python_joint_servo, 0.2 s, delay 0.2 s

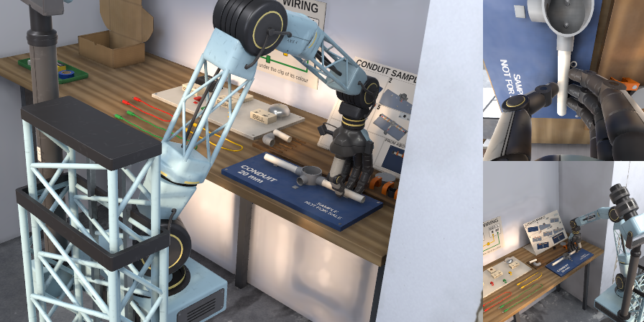R joints 25 19 22 108 -8 55 -1, 651 -72 41, 1 0 -100, 100 2 1, 14, tips 0 -20 176, 30 17 178, 0 17 178, -30 17 178. Torso joints 297. Base. Camera -760 -1022 896, 66 62 -43, 71 -71 5
arm.servo_j([0.434, 0.326, 0.376, 1.881, -0.142, 0.951, -0.013])
arm.gripper.move(0.014)
arm.move_thumb(0.000, -0.020, 0.176)
arm.move_index(0.030, 0.017, 0.178)
arm.move_middle(0.000, 0.017, 0.178)
arm.move_ring(-0.030, 0.017, 0.178)
torso.move(0.297)
base.move(0.000, 0.000, 0.000)

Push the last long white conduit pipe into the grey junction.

arm.servo_j([0.421, 0.325, 0.378, 1.883, -0.142, 0.950, 0.005])
arm.gripper.move(0.000)
arm.move_thumb(0.000, -0.009, 0.172)
arm.move_index(0.030, 0.010, 0.176)
arm.move_middle(0.000, 0.013, 0.176)
arm.move_ring(-0.030, 0.010, 0.176)
